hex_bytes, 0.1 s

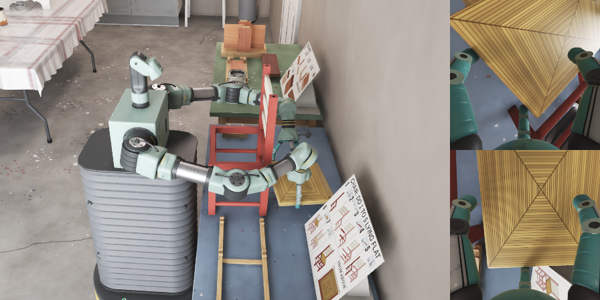R 306 1119 1434, -1 90 43, 91 19 -37, 142, tips 0 -82 146, 71 41 146, -82 47 140. L 313 1135 1618, 5 83 -56, 10 -56 -82, 137, tips 0 75 146, 66 -41 146, -65 -41 146. Base. Camera 1244, 1 56 83, 100 -2 0

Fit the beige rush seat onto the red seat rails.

8008008008008008000368008008008008008008307E580480080080080080080024D8008008007FF81580280D81B808800800800
